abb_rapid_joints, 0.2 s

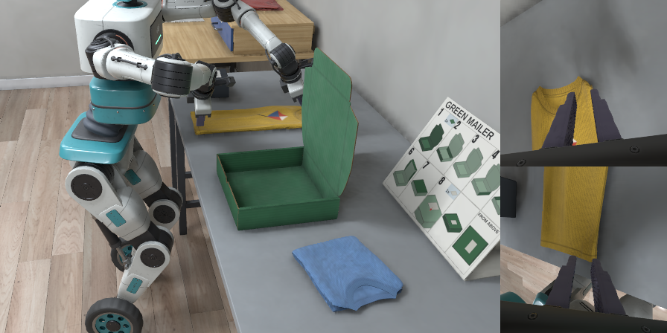R joints 104 50 -117 136 -81 38 65, 276 -36 71, -11 58 -81, 15 -80 -59, 24. L joints 101 -8 -121 55 -94 79 69, 632 58 76, 39 38 -84, 17 -92 -34, 24. Torso joints 309. Base. Camera 440 -1638 824, 0 87 -50, 100 2 3
T_ROB_R: MoveAbsJ [103.6,50.0,-117.3,136.1,-81.2,38.1,65.3], vmax, fine, tool0;
T_ROB_R: g_MoveTo 24.3;
T_ROB_L: MoveAbsJ [101.0,-7.7,-121.2,54.9,-94.3,79.0,69.0], vmax, fine, tool0;
T_ROB_L: g_MoveTo 23.6;
Set_torso [308.7];
Set_base [0.0,0.0,0.0];

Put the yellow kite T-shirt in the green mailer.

T_ROB_R: MoveAbsJ [103.1,48.3,-114.8,132.7,-77.6,40.2,55.8], vmax, fine, tool0;
T_ROB_R: g_MoveTo 29.3;
T_ROB_L: MoveAbsJ [104.5,0.3,-119.5,67.5,-94.0,75.8,66.7], vmax, fine, tool0;
T_ROB_L: g_MoveTo 29.6;
Set_base [-0.2,0.0,0.0];
